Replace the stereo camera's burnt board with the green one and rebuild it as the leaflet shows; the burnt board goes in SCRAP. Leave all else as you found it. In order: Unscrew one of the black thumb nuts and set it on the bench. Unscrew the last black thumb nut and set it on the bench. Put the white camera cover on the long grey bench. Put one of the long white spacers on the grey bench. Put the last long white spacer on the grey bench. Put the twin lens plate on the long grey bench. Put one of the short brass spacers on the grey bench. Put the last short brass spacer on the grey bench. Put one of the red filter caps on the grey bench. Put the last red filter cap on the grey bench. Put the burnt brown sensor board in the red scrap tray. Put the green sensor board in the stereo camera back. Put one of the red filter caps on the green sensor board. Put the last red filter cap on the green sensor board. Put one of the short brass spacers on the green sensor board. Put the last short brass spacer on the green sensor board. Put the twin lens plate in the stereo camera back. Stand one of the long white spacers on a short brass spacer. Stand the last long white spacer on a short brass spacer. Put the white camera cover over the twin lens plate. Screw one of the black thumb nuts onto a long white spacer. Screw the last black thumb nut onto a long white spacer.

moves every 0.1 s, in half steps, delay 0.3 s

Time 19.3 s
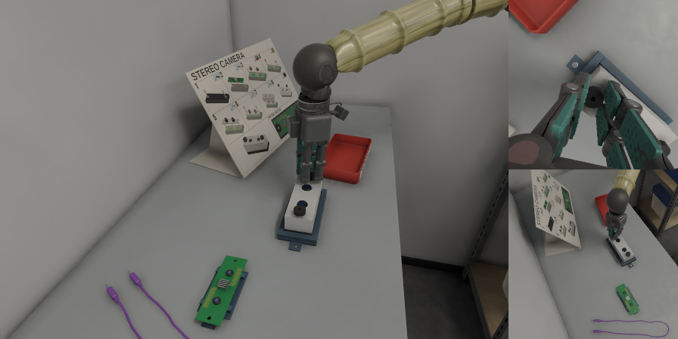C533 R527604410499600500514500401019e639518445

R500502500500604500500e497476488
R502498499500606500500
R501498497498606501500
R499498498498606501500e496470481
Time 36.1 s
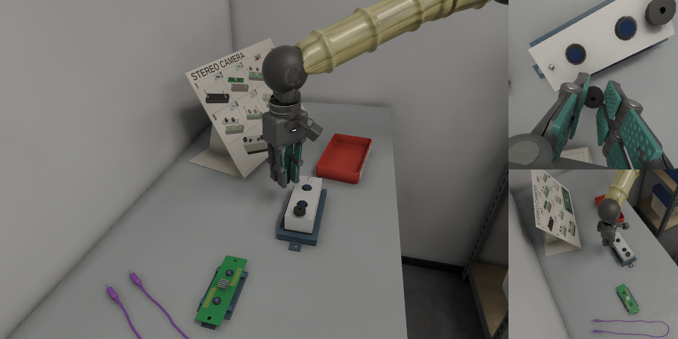C533 R510604406500600500406500467020e622511430

R458510488501600502500
R459514490500600500500
R459512490500600500500e457494452
R459512490501600502500e459498452
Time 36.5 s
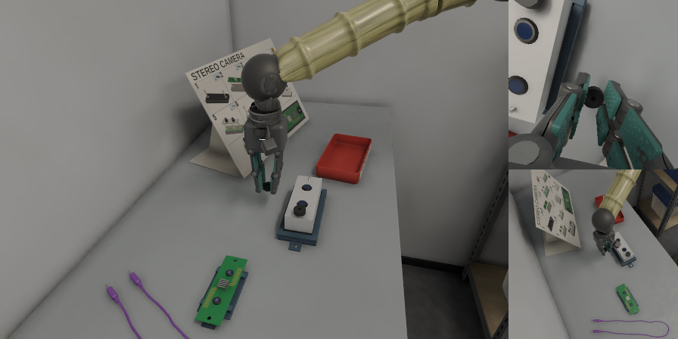C533 R501607404500600500409500542020e612508420

R459512490501598502500e458500450
R462516491500590500500e461504451
R467520492500580500500e465508458
R476528496501558502500e472514473
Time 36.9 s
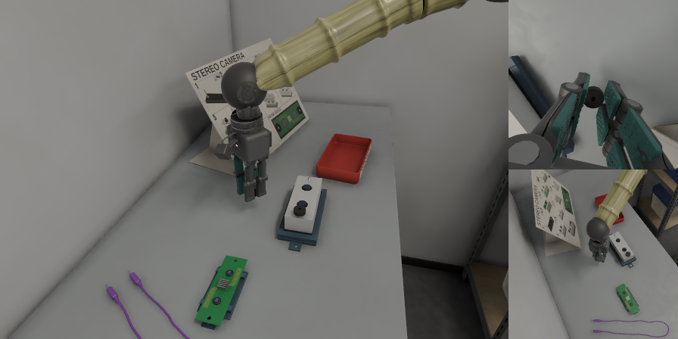C533 R491610402500600500463500593020e602508409

R486534497501536502500
R493530497500516500500
R499518498500504500500
R500506500
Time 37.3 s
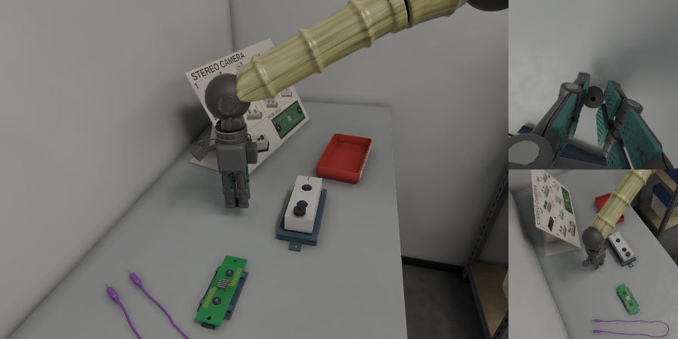C533 R485615400500600500515500599020e596511402

hold
hold
R500502500500500500510
hold
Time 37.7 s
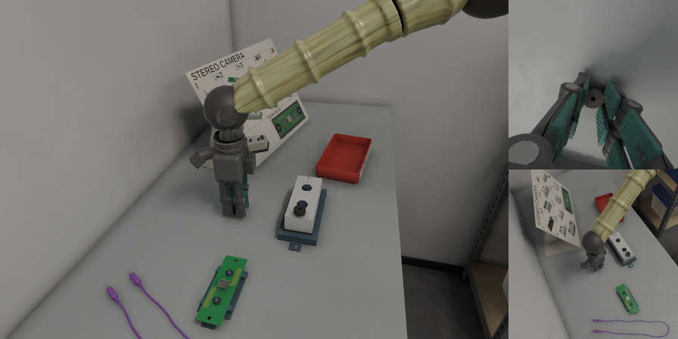C533 R484618400500600500519500598020e595512402

hold
hold
R502492499
R502480499
